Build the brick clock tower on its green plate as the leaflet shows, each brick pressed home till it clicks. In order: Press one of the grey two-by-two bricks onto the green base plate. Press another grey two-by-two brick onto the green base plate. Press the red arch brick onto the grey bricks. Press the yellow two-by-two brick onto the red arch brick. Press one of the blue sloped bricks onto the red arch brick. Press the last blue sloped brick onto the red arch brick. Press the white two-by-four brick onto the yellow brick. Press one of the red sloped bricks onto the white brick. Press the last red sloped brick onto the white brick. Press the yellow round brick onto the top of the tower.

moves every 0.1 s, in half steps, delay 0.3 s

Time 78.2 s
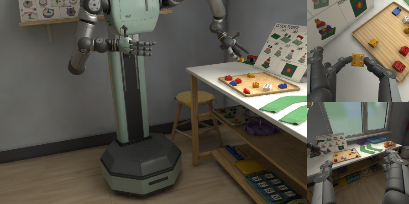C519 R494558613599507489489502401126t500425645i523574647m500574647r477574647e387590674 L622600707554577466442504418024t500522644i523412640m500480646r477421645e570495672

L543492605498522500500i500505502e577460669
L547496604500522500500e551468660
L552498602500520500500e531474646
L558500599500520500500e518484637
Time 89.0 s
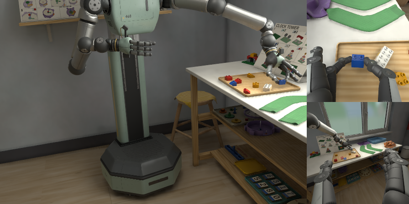C519 R494558613599507489489502401126t500425645i523574647m500574647r477574647e387590674 L653612627510572431401503490024t500522644i523412640m500480646r477412639e581520681

L447468597500494500500e494452495
L453474600500496500500i500504502e514444516
L457478602500496502500e534434536
L463482607500494502500e548426555
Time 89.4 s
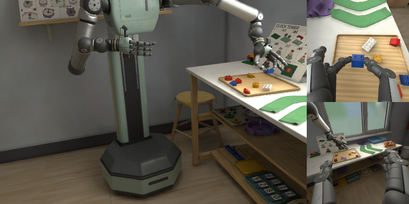C519 R494558613599507489489502401126t500425645i523574647m500574647r477574647e387590674 L641602643513572432401504485024t500522644i523419643m500480646r477419644e573508673

L466484609500494502500e559432573
L472486610502496502500e561438587
L478488610502496502500e563444603
L484492611500496502500e562450617
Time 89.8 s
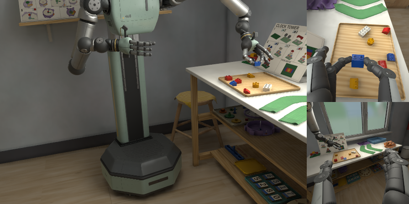C519 R494558613599507489489502401126t500425645i523574647m500574647r477574647e387590674 L632597665517572432402505480024t500522644i523422645m500480646r477422645e579494680

L490492612500494500500e555460629
L496494612500494500500e543468625
L502494613500494502500e533478620
L506498609500496502500e523492601
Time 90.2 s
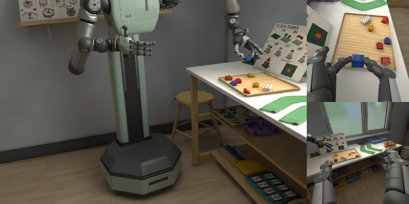C519 R494558613599507489489502401126t500425645i523574647m500574647r477574647e387590674 L627594688519572433403504476024t500522644i523423645m500480646r477422645e593481702

L513498608500494500500e516498594
L519500607500494500500e513506590
L525500607500494500500e509510589
L531502606500494500500e505514587
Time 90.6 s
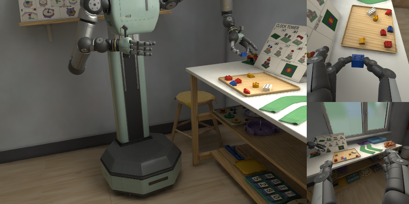C519 R494558613599507489489502401126t500425645i523574647m500574647r477574647e387590674 L627594712522572434404503472024t500522644i523423645m500480646r477422645e600477728

L535504604500494498500e499514588
L539506603502492498500e498522578
L544508597500492500500
L550510596500494500500
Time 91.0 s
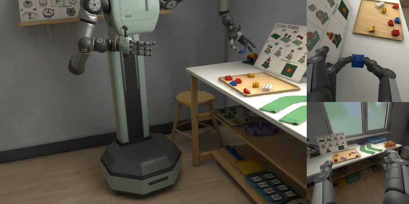C519 R494558613599507489489502401126t500425645i523574647m500574647r477574647e387590674 L633594736524572435405503468024t500522644i523423645m500480646r477422645e602479749

L554514594500494498500
L557516591500492498500
L552520578
L546522561500494498500
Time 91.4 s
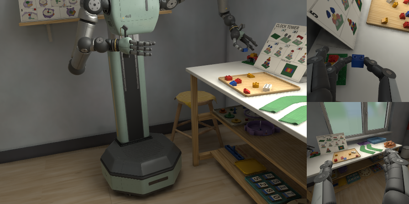C519 R494558613599507489489502401126t500425645i523574647m500574647r477574647e387590674 L643597758527572436407503464024t500522644i523423645m500480646r477422645e602487764

L534520542500494498500
L520518524
L507512511500496500500
hold
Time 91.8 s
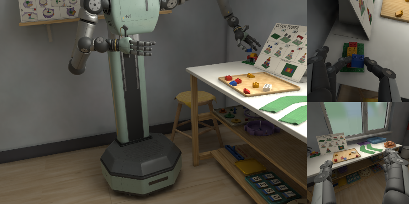C519 R494558614599507489489502401126t500425645i523574647m500574647r477574647e387590674 L654602775530572437408503460024t500522644i523423645m500480646r477422645e601500776

hold
L498496500500500498500
hold
hold
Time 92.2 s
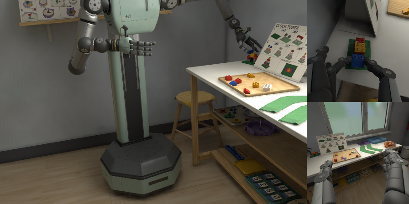C519 R494558613599507489489502401126t500425645i523574647m500574647r477574647e387590674 L657605778531572438409503458024t500522644i523423645m500480646r477422645e600505779

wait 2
L496498500
hold
L498498500
hold
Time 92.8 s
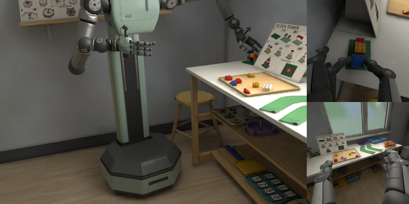C519 R494558613599507489489502401126t500425645i523574647m500574647r477574647e387590674 L657605778532572438410504458024t500522644i523423645m500480646r477422645e600505779

hold
L499506490
L498514482502502498500
L498512486
L499506494
L500502500
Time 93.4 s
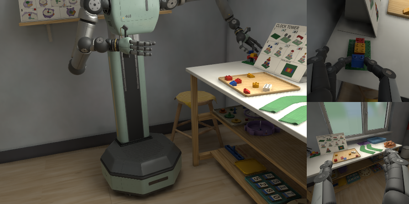C519 R494558613599507489489502401126t500425645i523574647m500574647r477574647e387590674 L657606777532572438410504458024t500522644i523423645m500480646r477422645e600505779

L500500504
L498500504
L494502501
L494506497
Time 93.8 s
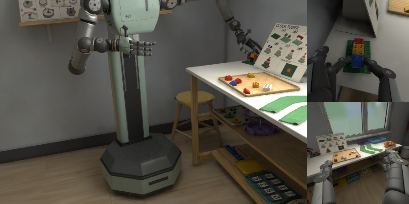C519 R494558613599507489489502401126t500425645i523574647m500574647r477574647e387590674 L657608775532572439409505458024t500522644i523423645m500480646r477422645e600505778

L496512496
L498522498
L500530502t500469485
L498528504
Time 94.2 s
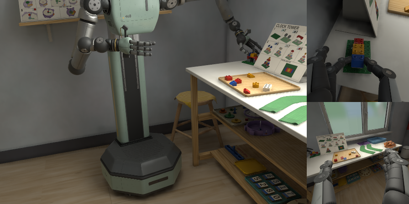C519 R494558613599507489489502401126t500425645i523574647m500574647r477574647e387590674 L657608775532572439409505458024t500522644i523423645m500480646r477422645e600505779

hold
hold
L498516502t500476490m500538480
L498506502t500492498m500515496
